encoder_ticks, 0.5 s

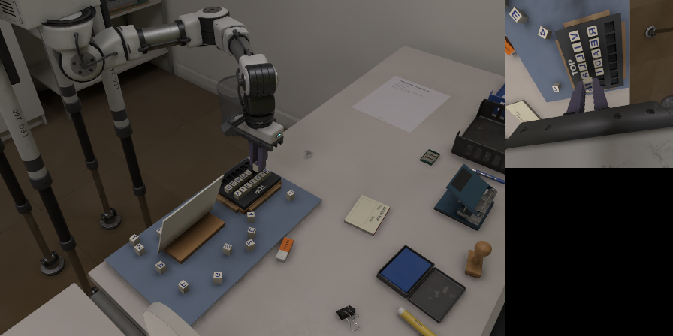R joints -66 92 86 106 -93 -92 55, 716 106 841, 1 -1 -100, -100 9 -1, 15. Torso joints 545. Camera 1153 -535 1494, -44 62 -65, 81 58 1
1295,3097,3025,3259,985,996,2670,15,545

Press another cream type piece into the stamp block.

1248,3086,3033,3305,994,999,2673,0,545
